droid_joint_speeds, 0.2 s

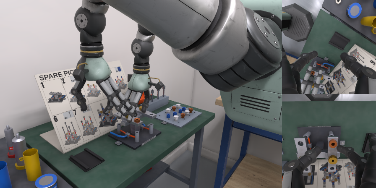R joints 112 4 -108 103 -67 16 96, 443 57 137, 0 3 -100, -7 100 3, 33, tips 0 -26 144, 23 86 141, 0 25 146, -23 86 141. L joints 140 51 -129 128 -74 24 6, 423 273 223, 1 0 -100, 90 44 1, 50, tips 0 35 145, 23 -99 133, 0 -33 147, -23 -96 135. Torso joints 760. Base. Camera -47 613 463, 62 -71 -33, -75 -66 2

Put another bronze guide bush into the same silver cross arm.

[0.18, 0.51, -0.08, 0.47, 0.04, 0.03, -0.58, 0.67, 0.000, 0.000, 0.000, 0.000, 0.030, -0.025, 0.000, 0.000, 0.000, 0.000, 0.030, -0.025, 0.00, 0.00, 0.00, 0.00, 0.00, 0.00, 0.00, 0.60, 0.000, 0.000, 0.000, 0.000, 0.000, 0.000, 0.000, 0.000, 0.000, 0.000, 0.000, 0.000, -0.001, 0.000, 0.000, 0.00]
